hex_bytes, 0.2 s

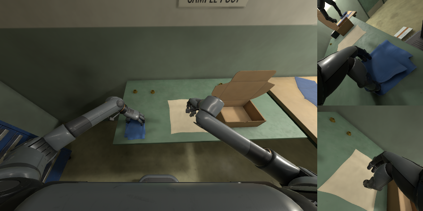R 195 534 371, -2 100 1, -1 -1 100, 36, tips 17 21 123, 26 73 124, 6 73 125, -15 74 120. L -166 671 367, -3 100 1, -100 -3 7, 86, tips 17 6 123, 28 -94 125, 6 -99 124, -17 -94 121. Base. Head 0 52. Camera 690, 0 79 61, 100 0 0

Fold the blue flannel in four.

8008008008008008009F18008008008008008008008008008008008007FF83A7FF81D7FD8000668067E480E8047BF8018007FE80B7FB7C6801800800800800800
